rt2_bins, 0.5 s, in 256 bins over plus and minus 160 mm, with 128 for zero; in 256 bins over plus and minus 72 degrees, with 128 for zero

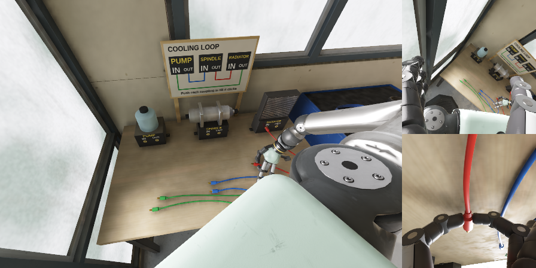R 274 -517 862, 18 33 -93, -79 62 6, 9, tips 0 -16 128, 23 104 128, 0 11 129, -23 96 135. L 185 226 1621, 77 -18 -62, 8 -92 37, 126, tips 0 76 145, 23 -74 147, 0 -74 147, -23 -74 147. Base. Head -36 49. Camera 114 -48 1568, 53 -39 -75, -59 -81 0

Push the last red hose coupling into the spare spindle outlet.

0 155 138 173 128 130 96 255 128 128 128 128 128 128 128 128 128 128 128 128 127 128 128 128 128 128 0 128 128 128 128 128 128 128 128 128 128 128 128 128 128 128 128 128
